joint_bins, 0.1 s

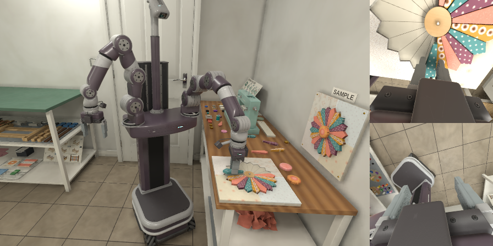R joints 81 -11 20 138 0 32 -48, 94 -394 127, 0 0 -100, -56 -83 0, 94. L joints -6 44 18 66 0 52 66, 562 139 51, 0 0 -100, 87 -50 0, 24. Torso joints 611. Base. Camera 1099 -420 576, -81 44 -38, 47 88 3

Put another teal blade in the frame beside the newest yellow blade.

128 128 128 128 128 128 128 255 128 128 129 129 128 126 128 50 128 128 128 128
